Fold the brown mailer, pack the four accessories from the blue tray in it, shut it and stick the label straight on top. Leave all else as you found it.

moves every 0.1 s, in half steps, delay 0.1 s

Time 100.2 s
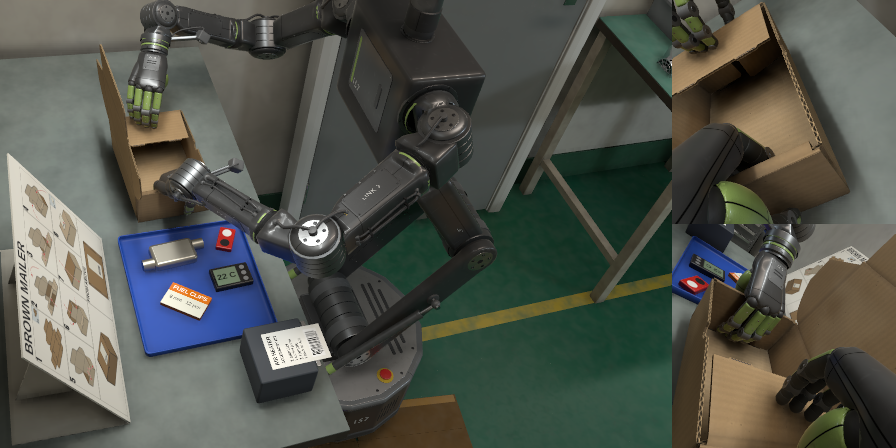C547 R456805587501596471499471404045t514519624i520578625m504579625r487578622l472580609e515791653 L481824538514599503550495414004t514461623i520443624m505440624r488438621l473437610e545765465

Rt501499500
R503512489508494500500t501497500i501503500
R503518489521484502500m500502501
R500520489531476503500t501498500i500502500
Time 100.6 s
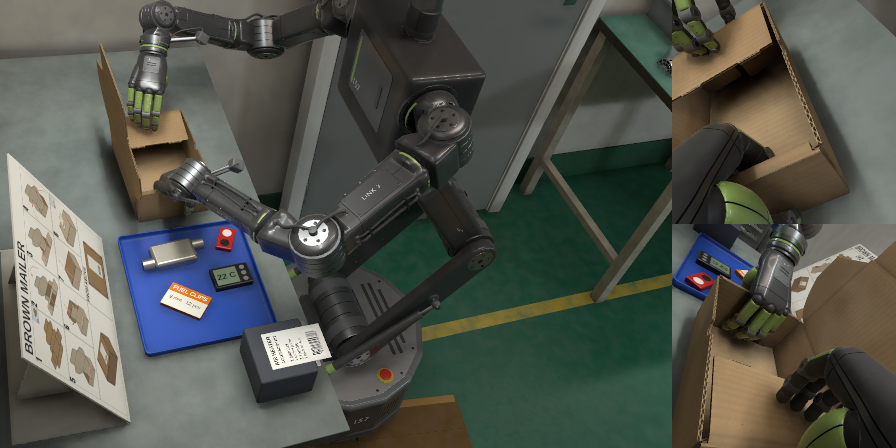C547 R457807587502597478505478403050t514516624i521581625m504581624r487578622l472580609e512790651 L481824538514599503550495414004t514461623i520443624m505440624r488438621l473437610e545765465

R500522492532474505500t501502500i500499500m500499501r500497500l500497500
R501522493527478505500t501510499i500494500m500496500
R501526499518484502500t502520497i500489499m500493499
R501524501511488500500t501514498i500493499m500495499r501497499
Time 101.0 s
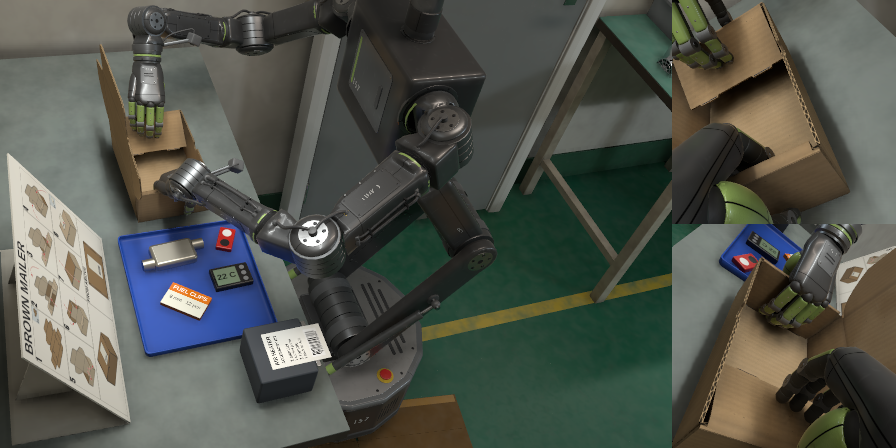C547 R456810587500600496521496402042t515520624i521575625m504579625r487577622l472577609e506786647 L481824538514599503550495414004t514461623i520443624m505440624r488438621l473437610e544765465

R503522500506488500500i500495500m500495500l500497500
R504524499504488499500t501510499i500496500m500494500r501496499l500496500 Ll500503499
R503526500503490500500t501511498i500495500r500499500
R504526501501492501500t501513497i500494499m500495499r500499500l500497500
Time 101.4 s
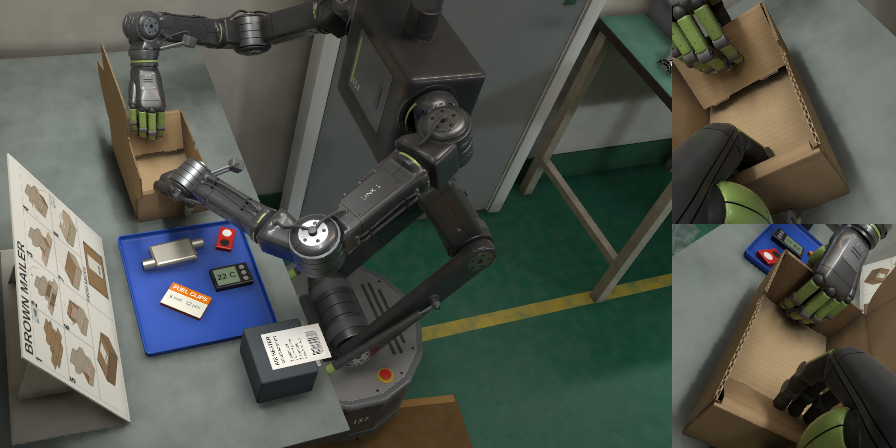C547 R456813588500600500528500404032t515525623i521571625m504574625r488574621l472574609e505785646 L481824538514599503550495414004t514461623i520443624m505441624r488438621l472437609e544765465

R506528503500494503500t501514497i500493499m500495499r500499500l500497500
R506528503499494504500t502514497i500493499l500497500
R508528503499494504500t502514497i500494499m500496500l500497500
R508528503499496504500t502514497i500493499m500496500r500499500l500497500
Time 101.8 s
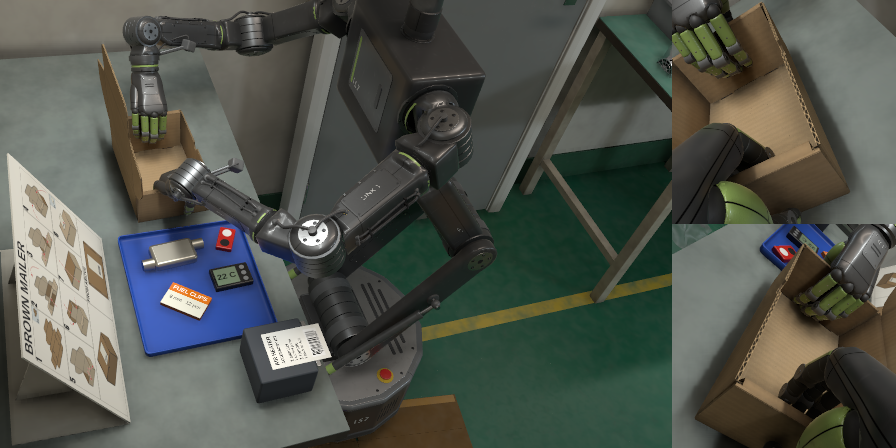C547 R457818589497600498534500406022t514531623i521567624m504569624r488573621l472570609e507787647 L481824538514599503550495414004t514461623i520443624m505441624r488438621l472437609e544765465

R507530504500496503500t503515495i500491498r500498500l500497500
R506530509500498500500t504517495i500490498m500495499
R504530510497500497500t503518494r500498500
R503530511496500496500t503519494r500498500
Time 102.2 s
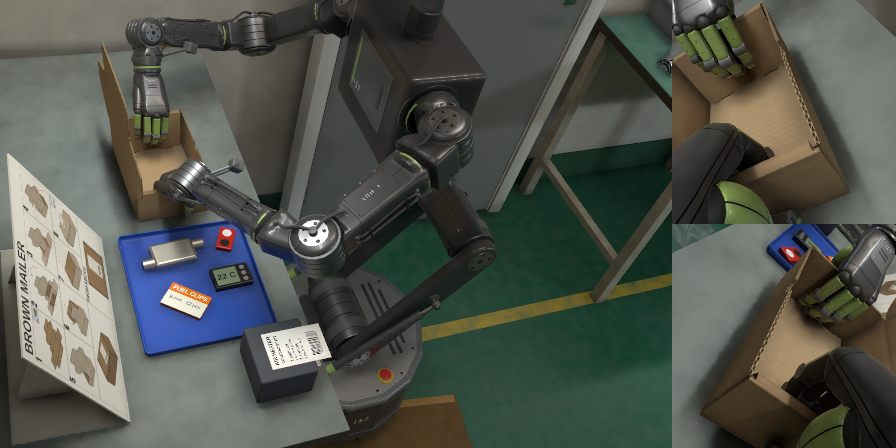C547 R457819590495600495535497407022t514532622i521568624m504569624r488571621l472567609e508787649 L481824538514599503550495414004t514461623i520443624m505440624r488438621l472437609e544765465

R503530511494498494500
R503528511494498494500t504519493i499487497m501493498r500498500
R503526511494500494500t504519493i499486496r500497500l501499500
R503526511494500494500
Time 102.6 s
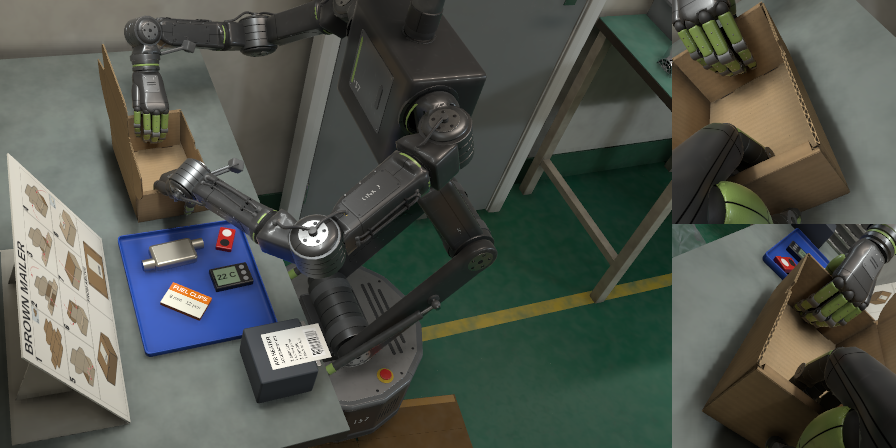C547 R456819591498599487537489408020t514536621i520570625m504571625r488571621l472568609e509788649 L481824538514599503550495414004t514461623i520443624m505440624r488438621l472437609e544765465

R501524513494500494500t504520492i500484496m500491498
R501524513497500494500
R501524513499502496500t504520491i500482495m501489497r500495499l500498500
R501524513500502497500
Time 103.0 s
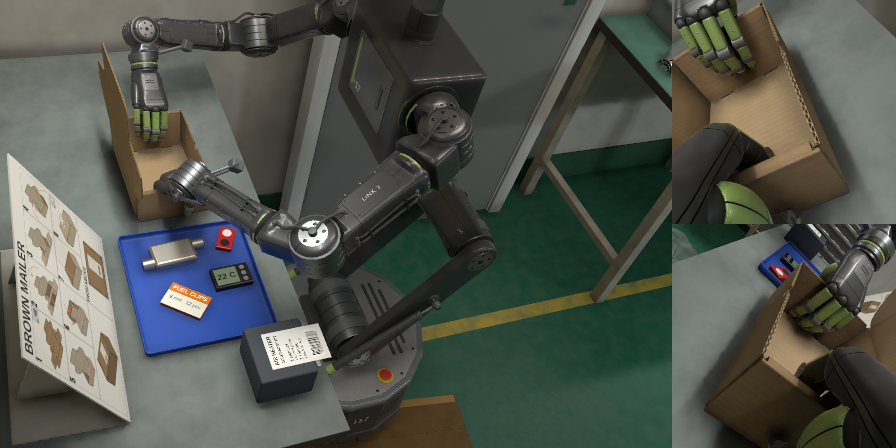C547 R456819591501598481538482409019t514538621i521572625m503572625r487572622l472570609e510788649 L481824538514599503550495414004t514461623i520443624m505440624r488438621l472437609e544765465

R503522511503502497500t505521491i500480495
hold
hold
hold
R501518510503502497500t505522490i499479494m500487496
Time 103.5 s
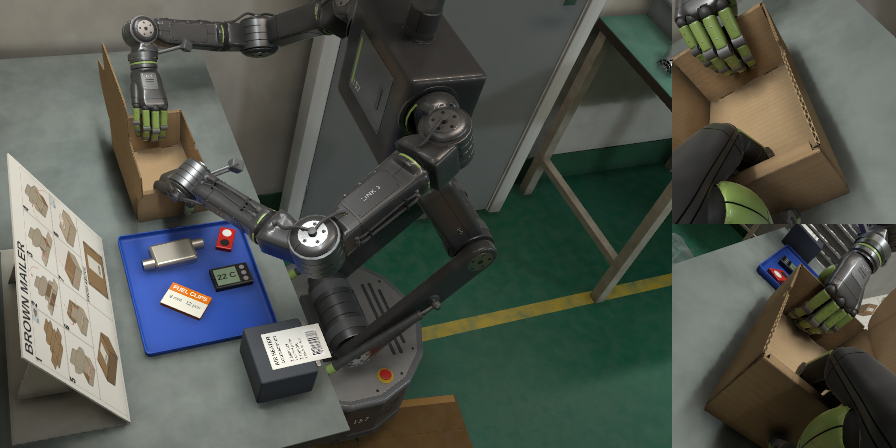C547 R456819591501598480538481409019t514538620i521572625m504572625r487572622l472571610e510788649 L481824538514599503550495414004t514461623i520443624m505440624r488438621l472437609e544765465

R501516510501502496500i499478494
R501512510499502496500t505522490
R500508508499502496500
R500506506499500496500m501489497r501494499
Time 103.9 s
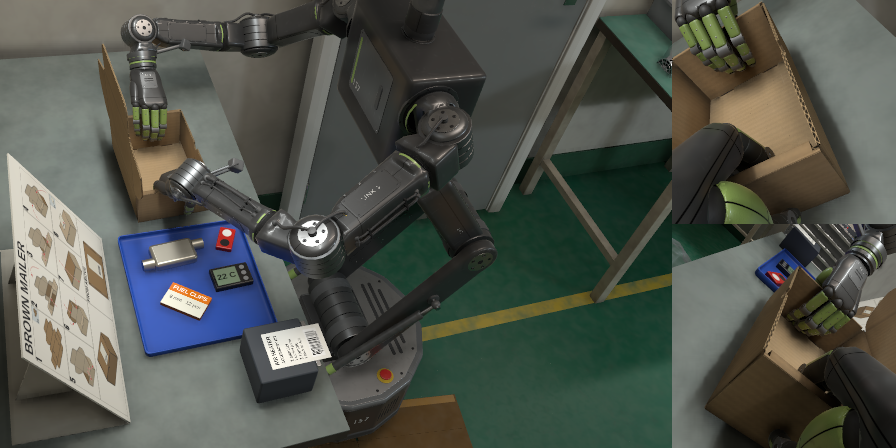C547 R456819592503597478538478410013t514541620i520569625m503569625r487570622l472570609e509788649 L481824538514599503550495414004t514461623i520443624m505441624r488438621l472437609e544765465

R500502506497500497500t505522490i500480494m501488497l501496499
R501500504
R500500503
R501498499t504521490i500486496m500492498r500497499l499497500
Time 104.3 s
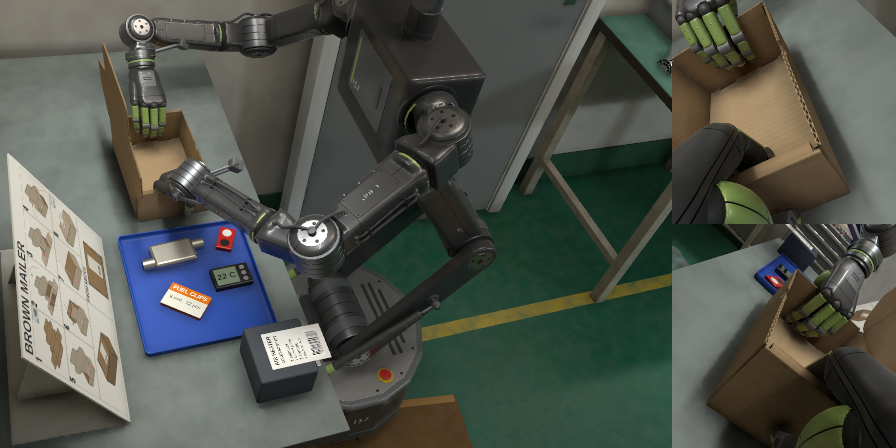C547 R456819593504597476538477411004t515544620i521562624m504563624r488566621l473568609e509788649 L481824538514599502550495414004t514461623i520443624m505441624r488438621l472437609e544765465

R501498499499502499500
Rt504522489i499485495
Rt504524488i499484495m501490497r500498500l500497500
R500500500t504521490i499485495m501491497
R500510500503500492500t503517492i500488496m501493497r500499500
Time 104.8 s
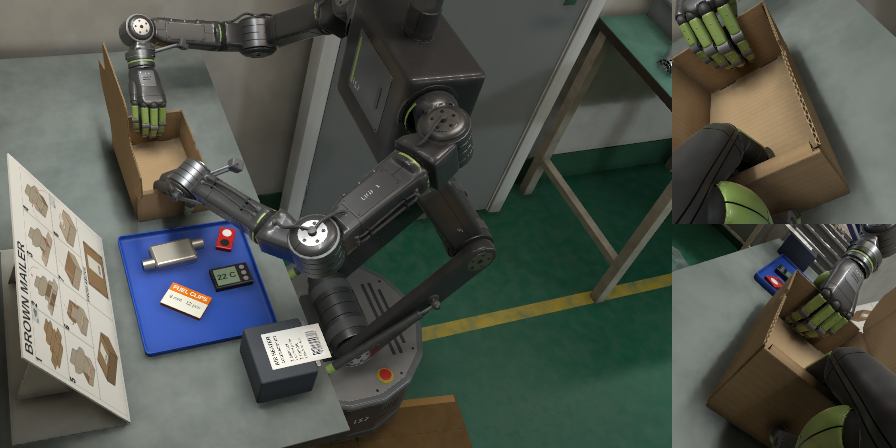C547 R456819593505597476538476411003t514544621i521562625m504562625r488565621l472567609e509788649 L481824538514599503550495414004t514461623i520443624m505441624r488438621l472437609e544765465

R501520501506498486500t502513494i500490496m500494497
R503530503510498482500t502511495i500491497m500494498l499498500
R504538504512498480500t502509497i499492498m500495499
R504544504512498477500t502507498i499490498l500499500
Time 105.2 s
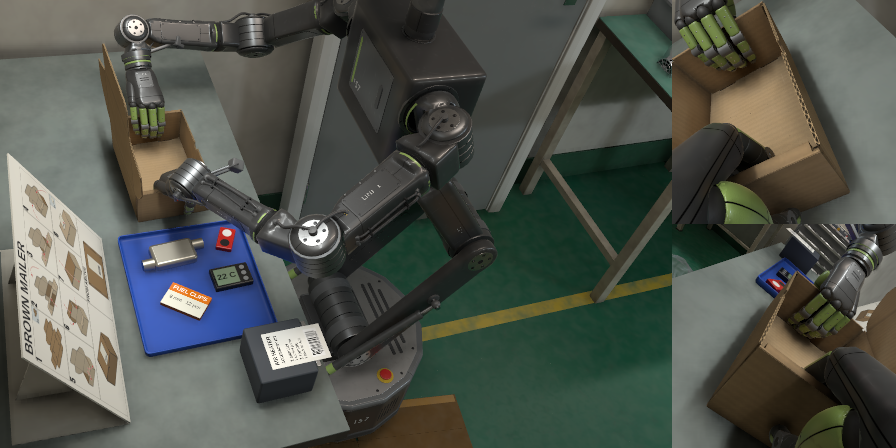C547 R456820593512597480539477411004t514544620i521562625m504563625r488564621l473567609e505786645 L481824538514599503550495414004t514461623i520443624m505440624r488438621l472437609e544765465

R506546506513498476500i499491497
R504544507513500479500t502507497l500499500
R506542509t502507498m500497499
R506540509507504487500i500493498l499499500
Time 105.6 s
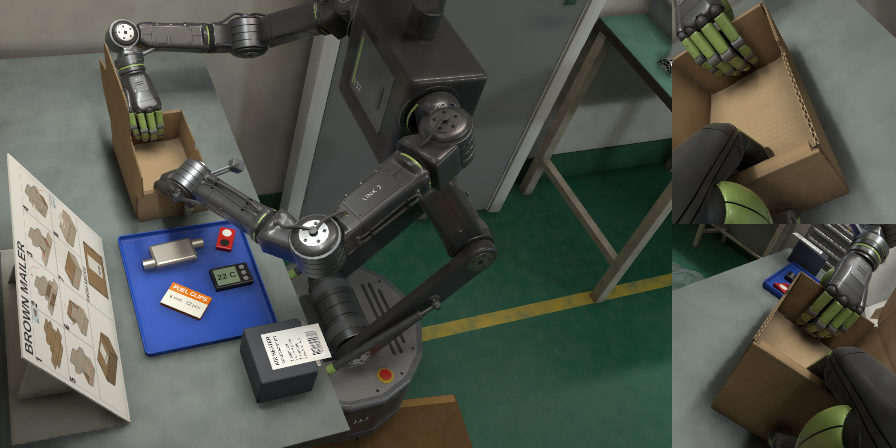C547 R456821592520597485541478411004t515542621i520561625m504561625r488564621l473570609e502784641 L481824538514599503550495414004t514461623i520443624m504440624r488438621l472437609e544765466

R507540510
R506538511506506486500l500499500
R506540511
Rl501499500
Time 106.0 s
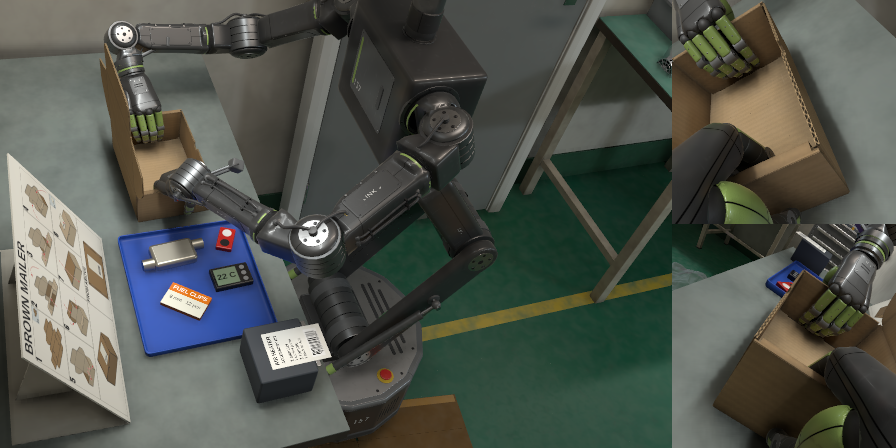C547 R456822592520597486541479411005t515541622i520561625m504561625r488564621l472571609e502784641 L481824538514599503550495414004t514461623i520443624m504440624r488438621l472437609e544765466

R506540511
hold
hold
R507536510t501504498i500496499m500499499l500499500 L503520494t503486495i500506498m500504499l501501500
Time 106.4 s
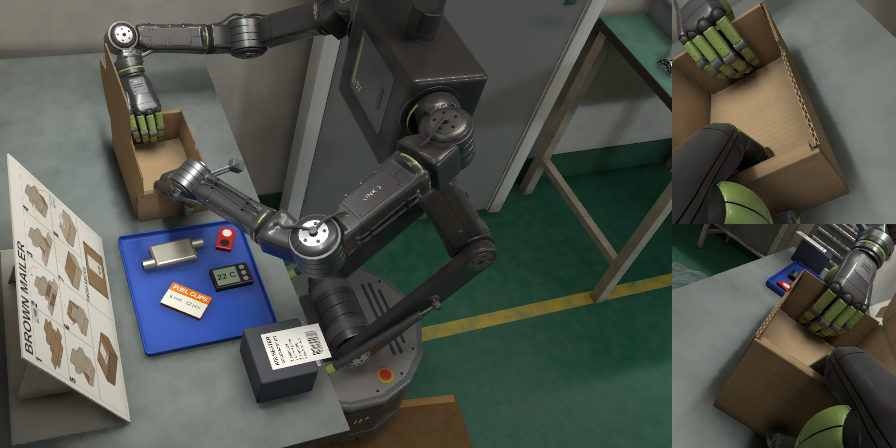C547 R456822592520597486542479411005t515541622i520561625m504561625r488564621l472572609e502785641 L481824538514599503550495414004t514461623i520443624m504440624r488438621l472437609e544765466

R507530507t500501500i500499500m500499500l500499500 L503518494t500498500i500501500m500501500r500501500l500501500
R507526507t500498500i500502500m500502500r500502500l500502500 L503516494t500502500i500498500m500498500r500498500l500498500
R507522504t500497500i500504500m500504500r500504500l500504500 L504514496t500503500i500496500m500496500r500496500l500497500
R506514503t500490501i500509500m500509500r500509500l500505500 L504508496t500509500i500491500m500491500r500491500l500493500
R506506503t500483502i500511501m500510501r500509501l500509500 L503504494t501517501i500486501m500485501r500489500l501489500
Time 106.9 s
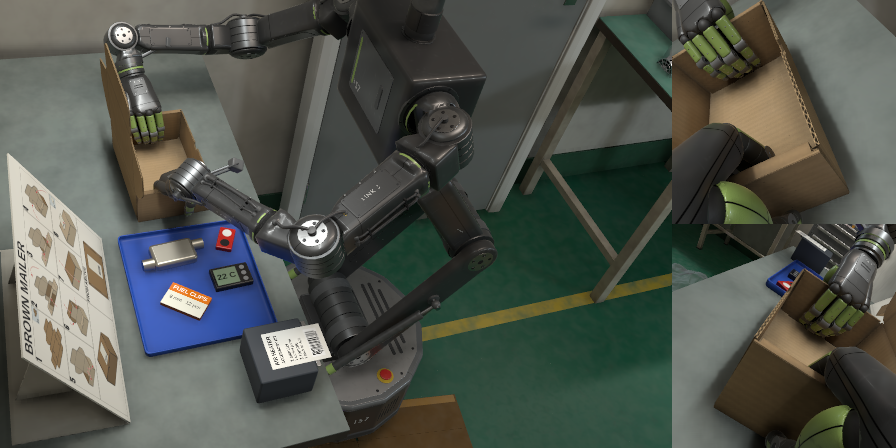C547 R456822592521597487541479411011t515538622i521564625m504563624r488567621l472576608e503785641 L481824539514599502550495414010t513464623i521440624m504438624r488435621l472434609e544765465

R504498501t500483502i500507501m500508501r500505501l501507500 L503496494t501515501i500489501m500489501r500493500l500491500
R503490500t500490501l502505500 L503490497t501509501m500492501
R503484500i500501500m500502500l502503500 L503486497m500499500l500498500
R503482497 L503486497i500499500m500501500
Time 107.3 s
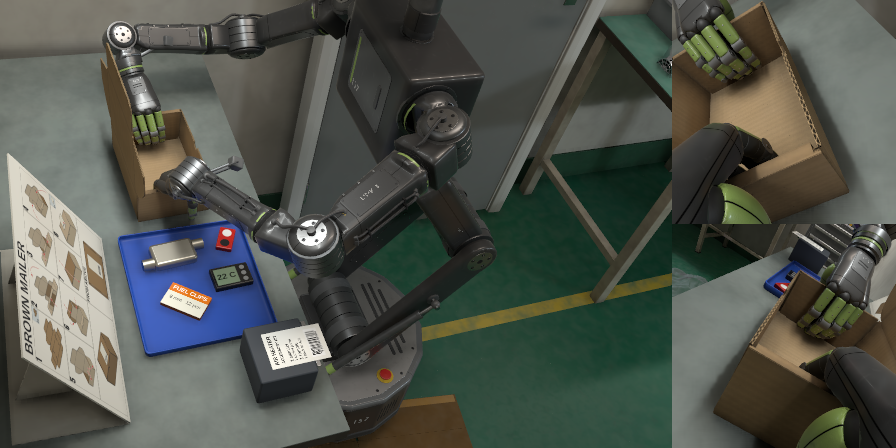C547 R456821592524596488539479410036t515521624i521573626m504572625r488573622l472584608e502785641 L481823539515599502551494414037t514479624i521428625m504425625r488426621l472425609e544764465

Rr500501500l500498501
R507496496l499493501
R506500497l499490501
hold
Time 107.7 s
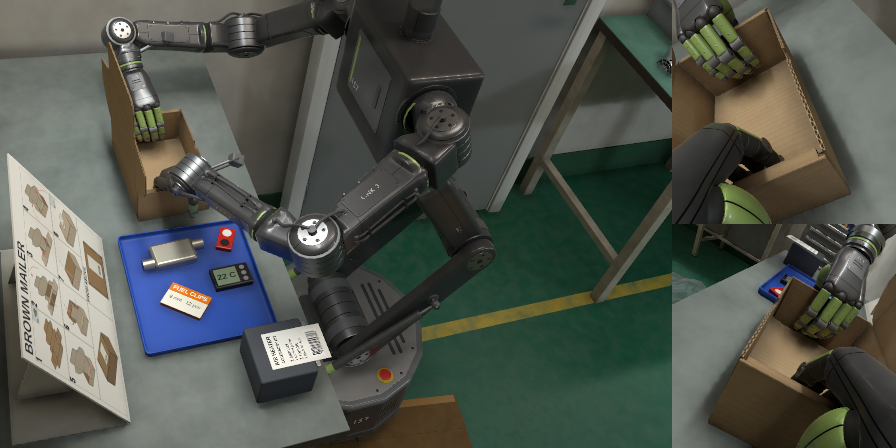C547 R457818592525596487537478410038t515521624i521573626m504573625r488574622l473581609e502784641 L481821538515599502551494414038t515480624i521427625m504426625r488426621l472424609e544763464

Rl500497500
hold
hold
L504500499
hold
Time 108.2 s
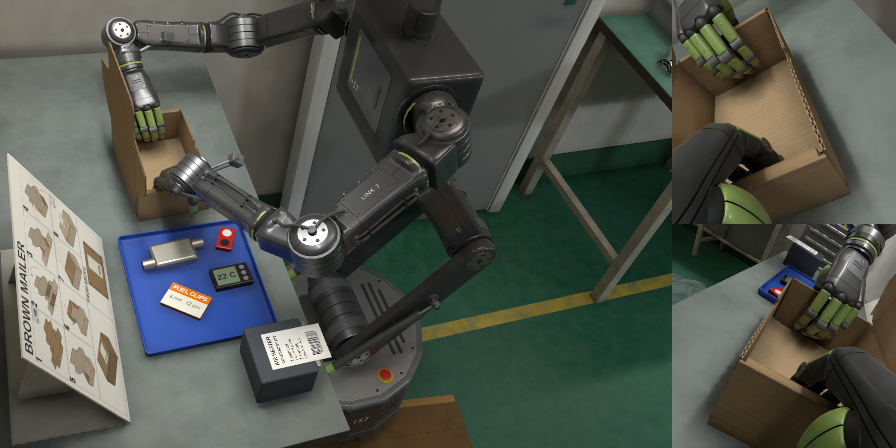C547 R456818592525596487537478410038t515521624i521573626m504573625r488574622l472576610e502784641 L481821539515599503551494414038t515480624i521427625m504426625r488426621l472424609e545763464

hold
hold
R504466496508500520500 L494464497508512511500
R506430492514502540500 L489426500514522523500
R507408496509506552500 L496406499504516521500
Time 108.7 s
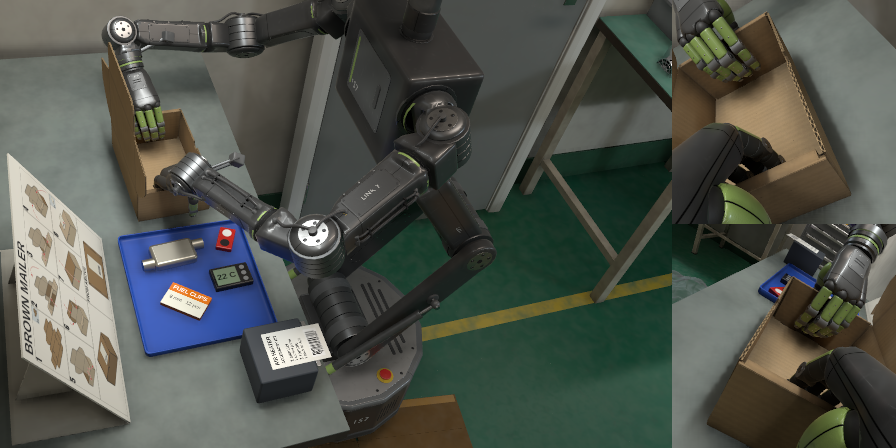C547 R456814592516598491539485409038t515521624i521573626m504573625r488574622l472576610e503783645 L480815539510599505546500411038t515480624i521427625m504426625r488426621l472424609e546762462

R507408507499504557500 L507408493490504515500e469438508
R493422532487496555500 L516428476486498514500e477436500
R477444556475488552500 L524456459489498514500
R464462572470480549500 L530478445491498514500
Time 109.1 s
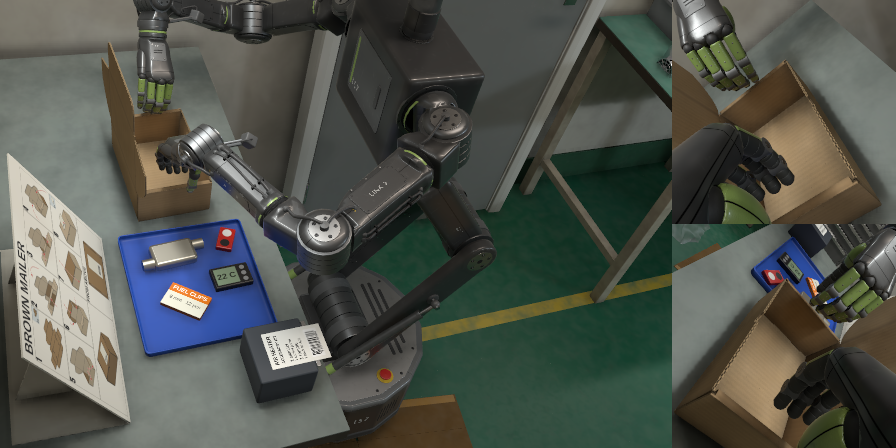C547 R454796597475596486542497409038t515521624i521573626m504573625r488574622l472576610e509781659 L481798536497600499543500410038t515480624i521427625m504426625r488426621l472424609e549752456

R457472576468474548500t500494500i500506500m500506500r500506500l500506500 L532488438493500513500t500506500i500494500m500494500r500494501l500494500
R451476559467472546500t500484500i500516500m500515500r500514500l500514499 L525498434494500514500t500517500i500483500m500483500r500484501l500484499
R447476535468472548500r500514500 L512506435494500514500r500484500
R442478509468472548500 L501514435494502514500i500489500
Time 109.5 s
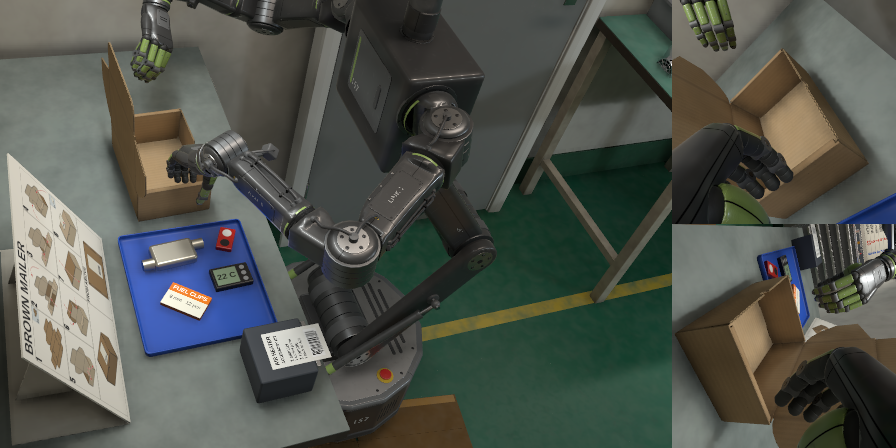C547 R443788610450575457560494420057t515511624i521583626m504583625r488583622l472586609e514782664 L486795523486599493543500410059t514490625i521416626m504416625r488416622l472412609e561750447

R443478494470472546500 L495518438494502511500l501498499
R453482487476478538500m500501500l500501500 L493516448496500510500
R468486490483484528500l500501500 L496512462496500507500
R486492494490492515500 L500506480
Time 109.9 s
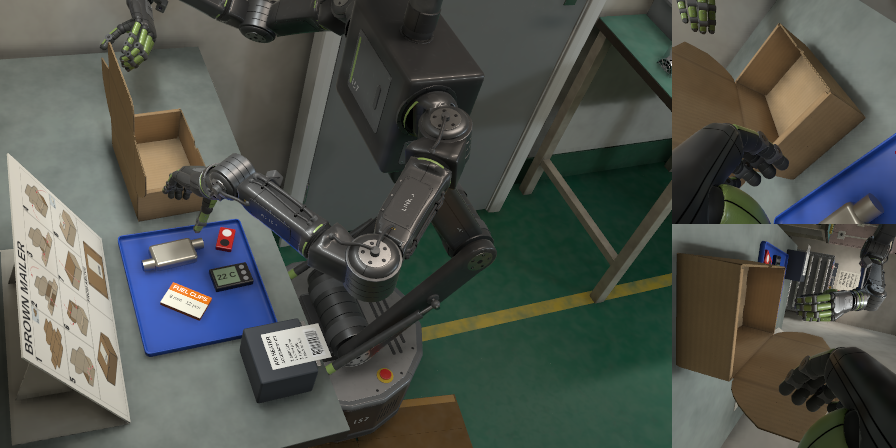C547 R432783609442549435574498432069t515505624i521589626m504588625r488589622l472590609e510783658 L485798512478597490543500410072t514497624i521410625m504409625r488409621l473410609e566751445

hold
Ll499496499
hold
R503500497
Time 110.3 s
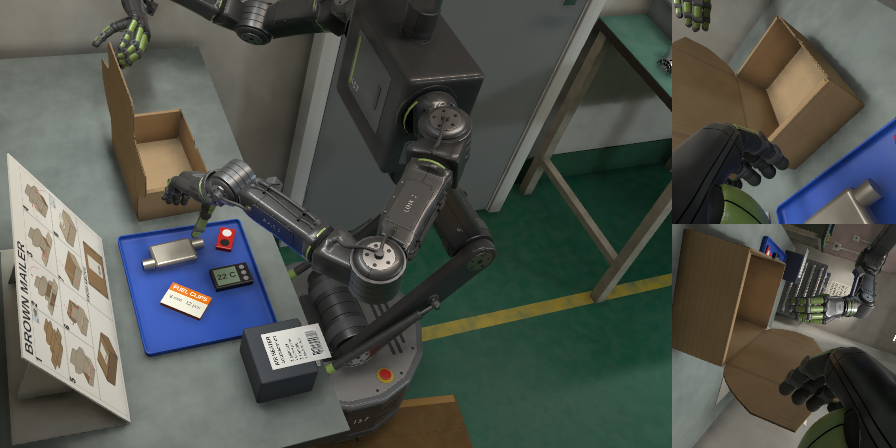C547 R430782608441542431576500435069t515505624i521589626m504588625r488589622l472591609e508782656 L485798510477597489543500410072t514497624i521410625m504409625r488409621l473410609e567751444

hold
L496528493
L485574484e459522526
L475604480e454536534
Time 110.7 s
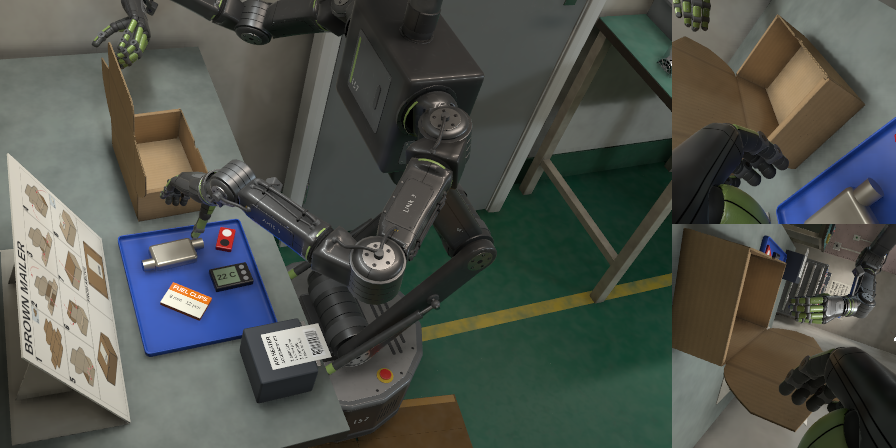C547 R429781608441542431576500435069t515505624i521589626m504588625r488589622l472591609e508782656 L484802509477597489543499410072t514497624i521410625m504409625r488409621l473408608e566754445

L468604481501500501500e449542539
L472586486
L482560490
L492534494t500495500i500505500m500505500r500505500l500505501
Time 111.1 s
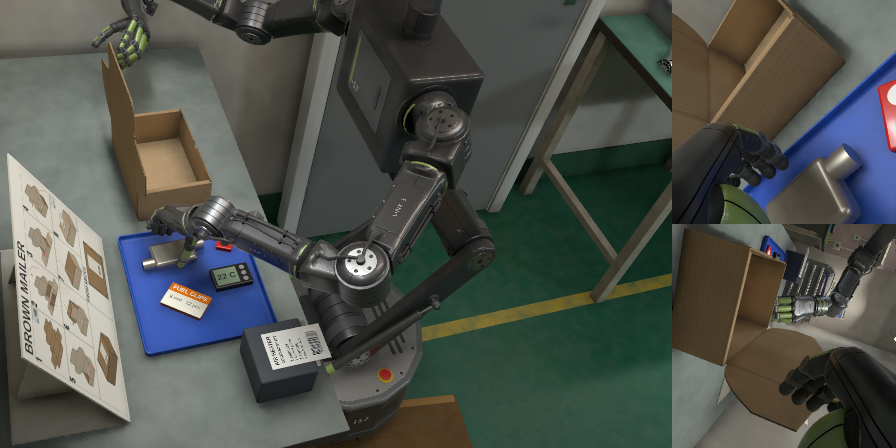C547 R429782608441542431576500435069t515505624i521589626m504588625r488589622l472591609e508782656 L478822506477597489543500410072t514497624i521410625m504409625r488409621l473408608e563762449

hold
Li500505500m500505500r500505500l500505501
Lt500496500i500505500m500505500r500505500l499500499
Lt500496500i500505500m500505500r500505500l499498499
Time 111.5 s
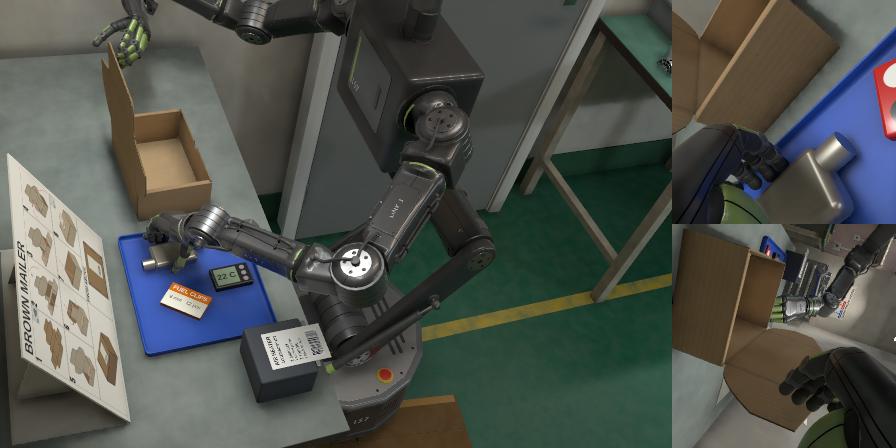C547 R430781608441542431576500435069t515505624i521589626m504588625r488589622l472591609e508782656 L477824506476597489543501410064t515493624i521412625m504414625r488415621l473417611e563763450

Lt500501500m500505500r500505500l499497498
Li500506500m500505500r500505500l499497498
Lm500505500r500505500l499497498
Li500501500m500505500r500505500l499492498
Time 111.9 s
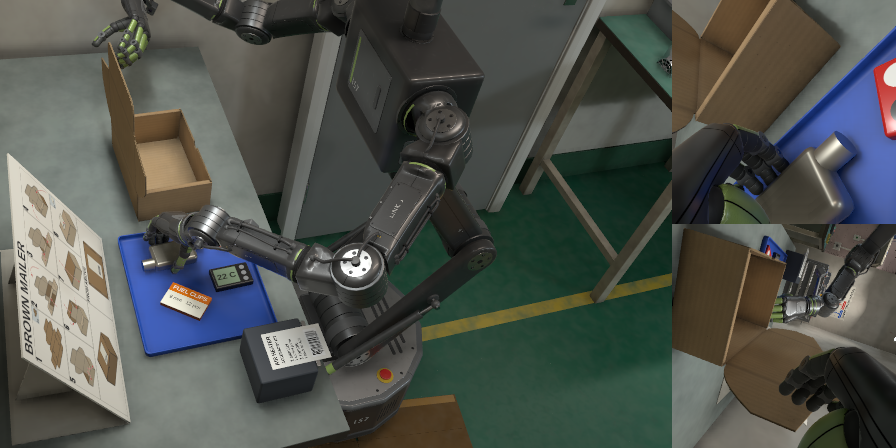C547 R429782608441542431576500435069t515505624i521589626m504588625r488589622l472591609e508782656 L477824506476597489543501410061t515493624i521414625m504420625r488420621l473417611e563763450

Lt501495500i500502500m499500500r500501500
L503506494t501487499i500506500m500501499r500501500
Lt501479498i500511500m500503499r500502500l500498499
Lt501479498i500512500m500505499
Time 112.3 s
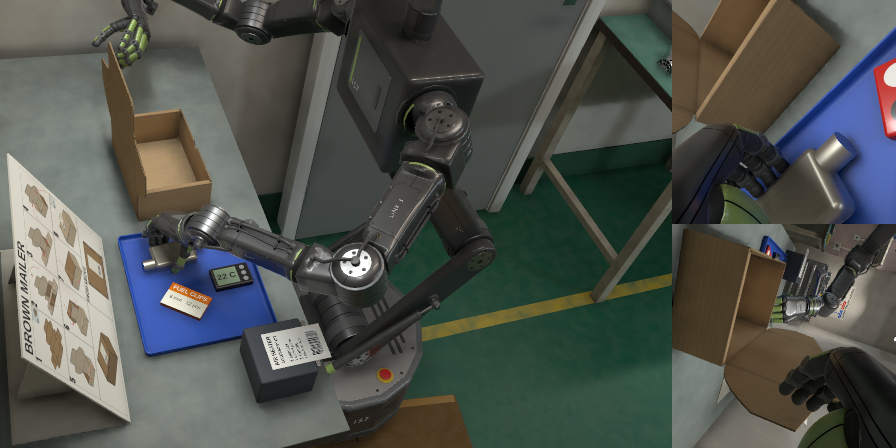C547 R429781608441542431576500435069t515505624i521589626m504588625r488589622l472591609e508782656 L477824506476597489543501410058t515491624i520414625m504421625r488422622l472410609e563763450

Lt500480498i500512500m500509499r500504499l500501500
Lt500480497i500510499m500512498r500505499l500502501
Lt499480497
hold
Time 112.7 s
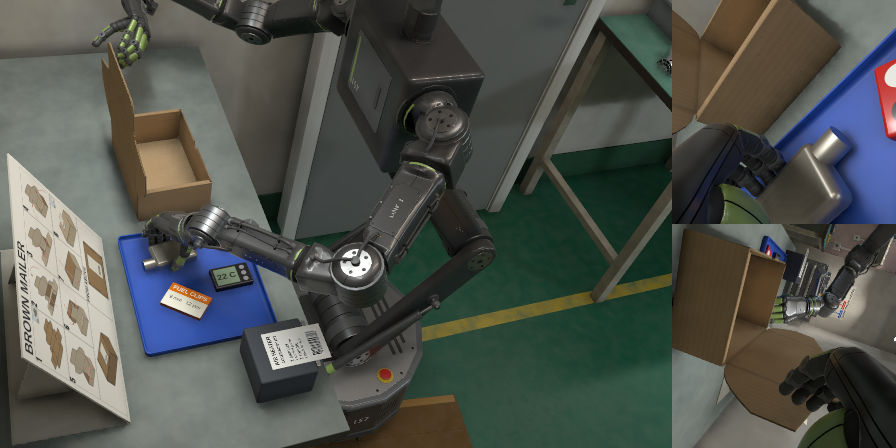C547 R429782608441542431576500435069t515505624i521589626m504588625r488589622l472591609e508782656 L477824506476597490543501410053t516488624i520419625m504421626r487421622l472411609e563763450

L510484499r501505499l500499500
L524444504
L532410516500494500500
L538400530500484500500
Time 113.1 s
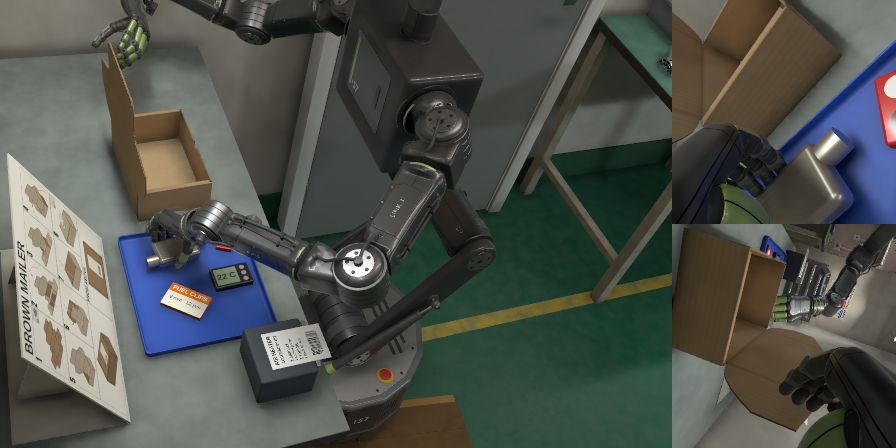C547 R429782608441542431576500435069t515505624i521589626m504588625r488589622l472591609e508782656 L480816507477597489543500410053t516488624i520420625m503421626r487422621l472412610e565758447

L531412546500478500500
L514430560500478500500t497479497i501507500
L492452575501480499500e405478551
L472470586501486499500
